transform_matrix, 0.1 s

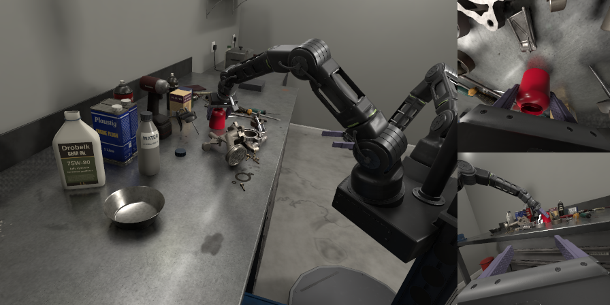R 434 -65 904, 37 93 4, 93 -37 0, 100. L 721 352 950, 56 -12 -82, 21 98 -1, 70. Camera -344 930 1426, 75 -46 -47, -48 -87 8
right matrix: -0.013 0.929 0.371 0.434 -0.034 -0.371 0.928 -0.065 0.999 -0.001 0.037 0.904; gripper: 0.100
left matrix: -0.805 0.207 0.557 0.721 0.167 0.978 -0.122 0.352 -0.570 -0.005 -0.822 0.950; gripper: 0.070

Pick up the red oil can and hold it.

left matrix: -0.805 0.206 0.556 0.721 0.167 0.978 -0.122 0.351 -0.570 -0.006 -0.822 0.957; gripper: 0.061
